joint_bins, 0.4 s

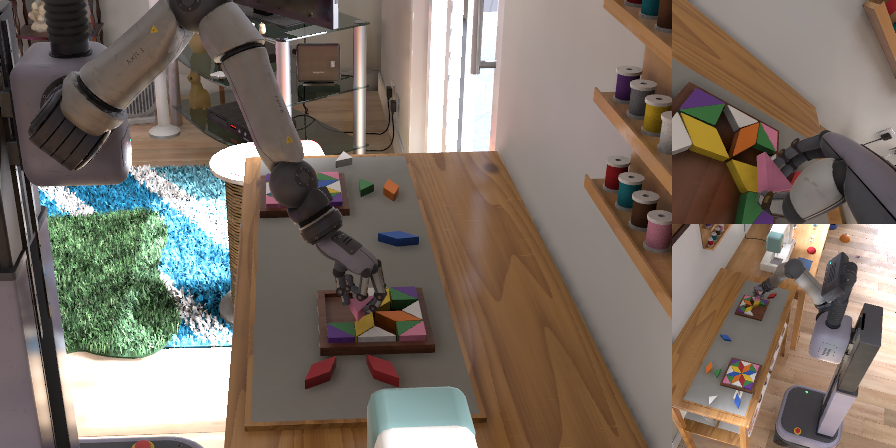R joints 138 -3 -28 113 -49 13 69, 495 -333 74, 0 0 -100, 87 -50 0, 25, tips 13 19 104, 20 57 105, 5 56 105, -8 35 51. Torso joints 716. Base. Camera 407 -1634 839, 4 90 -44, 100 -5 -1

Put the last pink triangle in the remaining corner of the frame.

131 94 140 144 162 117 145 31 128 128 128 128 128 128 128 128 128 128 128 128 128 128 128 128
